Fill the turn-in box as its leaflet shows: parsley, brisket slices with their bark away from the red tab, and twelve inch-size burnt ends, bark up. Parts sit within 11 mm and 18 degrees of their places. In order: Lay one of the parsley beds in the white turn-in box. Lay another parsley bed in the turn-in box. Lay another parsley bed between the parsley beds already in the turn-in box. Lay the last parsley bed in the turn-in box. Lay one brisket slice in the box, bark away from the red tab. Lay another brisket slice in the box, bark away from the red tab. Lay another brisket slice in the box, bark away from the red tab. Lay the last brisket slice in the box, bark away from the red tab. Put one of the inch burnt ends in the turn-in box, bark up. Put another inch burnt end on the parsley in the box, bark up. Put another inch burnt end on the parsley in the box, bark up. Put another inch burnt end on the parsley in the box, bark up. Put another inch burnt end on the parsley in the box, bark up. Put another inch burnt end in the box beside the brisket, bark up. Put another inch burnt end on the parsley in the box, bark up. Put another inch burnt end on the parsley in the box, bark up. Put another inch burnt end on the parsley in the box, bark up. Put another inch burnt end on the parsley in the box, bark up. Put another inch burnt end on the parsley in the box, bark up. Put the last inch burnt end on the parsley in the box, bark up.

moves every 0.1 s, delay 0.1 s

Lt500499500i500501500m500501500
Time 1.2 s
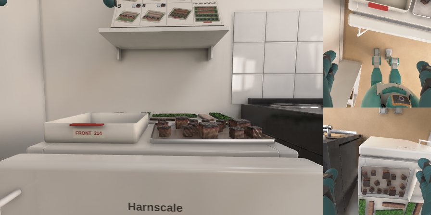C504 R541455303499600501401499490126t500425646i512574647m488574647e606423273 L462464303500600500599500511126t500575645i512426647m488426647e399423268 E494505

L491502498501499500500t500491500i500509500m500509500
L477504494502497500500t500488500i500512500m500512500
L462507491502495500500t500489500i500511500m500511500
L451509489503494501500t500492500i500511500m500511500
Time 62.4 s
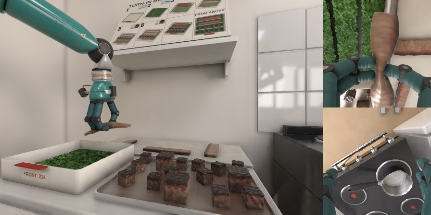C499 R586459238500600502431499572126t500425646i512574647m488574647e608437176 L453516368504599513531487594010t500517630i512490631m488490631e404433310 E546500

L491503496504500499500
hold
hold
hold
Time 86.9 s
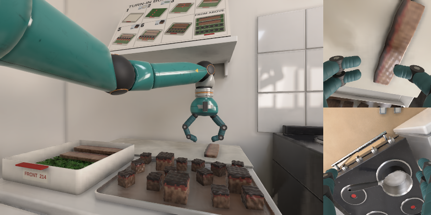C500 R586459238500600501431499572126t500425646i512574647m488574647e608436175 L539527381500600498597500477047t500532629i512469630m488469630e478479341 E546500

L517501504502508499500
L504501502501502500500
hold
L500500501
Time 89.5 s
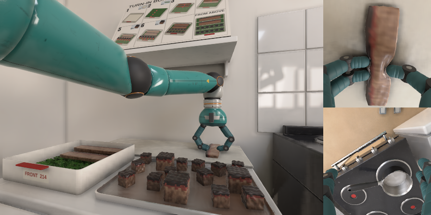C500 R586459238500600501431499572126t500425646i512574647m488574647e608437175 L543536383501600500592499462021t500521628i512484630m488484630e482483339 E546500

L500502500t500494498i500506498m500506498
Lt500495499
L499502500i500504499m500504499
Li500503500m500503500
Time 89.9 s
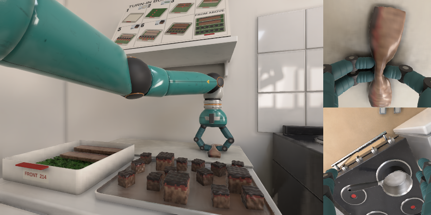C499 R586459238500600501431499572126t500425646i512574647m488574647e608437175 L543537383501600500592499462009t500515626i512489628m488490628e482483339 E546500

L500502501t500499502i500502501m500502501
hold
L501502500m500500502
Lt500500501i500500501
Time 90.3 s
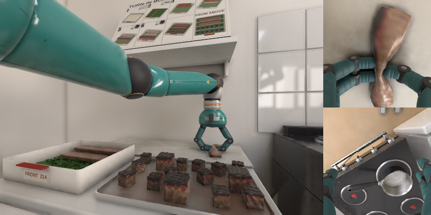C499 R586459238500600501431499572126t500425646i512574647m488574647e608437176 L542537383501600500592499462007t500514628i512491629m488491629e482483339 E546500

hold
Lt500501501i500500501
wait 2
Lt500501501i500500501
L500497500
L500485500
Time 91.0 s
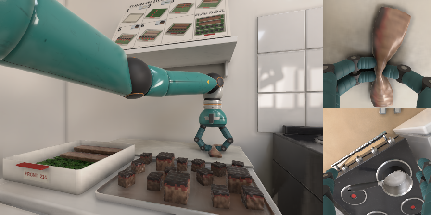C499 R586459238500600501431499572126t500425646i512574647m488574647e608437176 L542537383501600500592499462008t500515628i512491629m488491629e482483339 E546500

L499476501500503501500
L494478501500507501500i500501500m500501500
L487487501500515500500
L480495502500523500500
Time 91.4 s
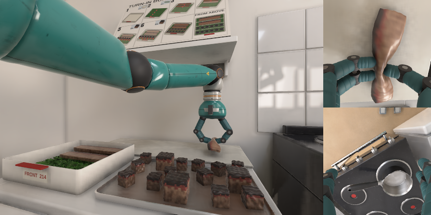C499 R586459238500600501431499572126t500425646i512574647m488574647e608437176 L539528384500600500587500451010t500517630i512490631m488490631e479479341 E546500

L473499503500530500500
L469500502499536500500
L466500499499538500500
L465499498500538500500
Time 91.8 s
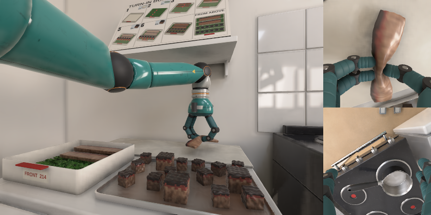C500 R586459238500600501431499572126t500425646i512574647m488574647e608437175 L526528384500600500551500414010t500517630i512490631m488490631e465479344 E546500

L464498496502538500500
L464497494505538501500
L463494492507536500500
L461491490508533499500
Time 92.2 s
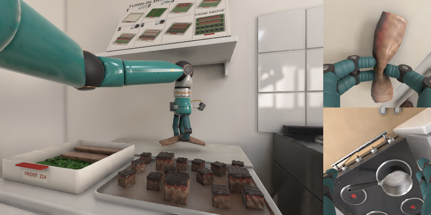C500 R586459238500600501431499572126t500425646i512574647m488574647e608437175 L513527382500600506503506400010t500517630i512490631m488490631e444476344 E546500

L456487488507526499500
L451482485505516500500
L446481482499508501500
L441485479492504503500
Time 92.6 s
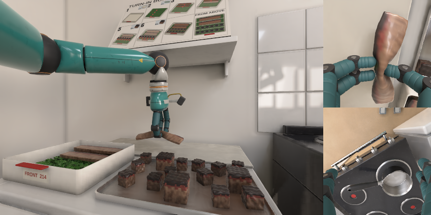C500 R586459238500600501431499572126t500425646i512574647m488574647e608437175 L489519376504599514470515406010t500517630i512490631m488490631e419463336 E546500

L439490477489501503500
L438495475490500503500
L440498473493499502500
L444499473496499501500e478459455
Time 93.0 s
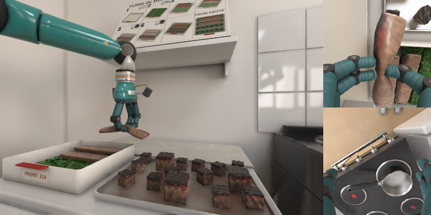C500 R586459238500600501431499572126t500425646i512574647m488574647e608437175 L466517366500600502468502405010t500517630i512490631m488490631e405442319 E546500

L455499478
L471500486
L484502493
hold
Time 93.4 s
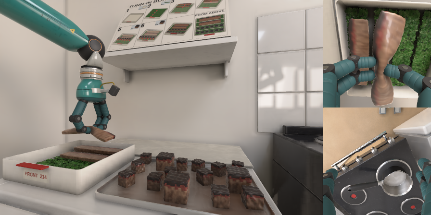C499 R586459238500600501431499572126t500425646i512574647m488574647e608437175 L449517357500600500468500405010t500517630i512490631m488490631e400434307 E546500

L499500500
hold
hold
hold
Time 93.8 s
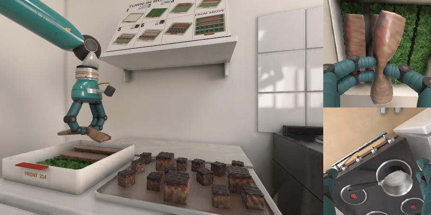C500 R586459238500600501431499572126t500425646i512574647m488574647e608437175 L448517357500600500468500405010t500517630i512490631m488490631e400434306 E546500

hold
L500508500
L500516500
L500519499
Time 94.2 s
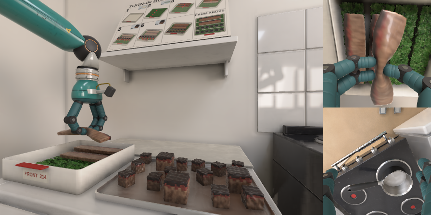C499 R586459238500600501431499572126t500425646i512574647m488574647e608437175 L448520357500600500469500405010t500517629i512490631m488490631e400434308 E546500

L500519499
L500519500
L500517500t500499500
L500510500t500502500i500496500m500496500
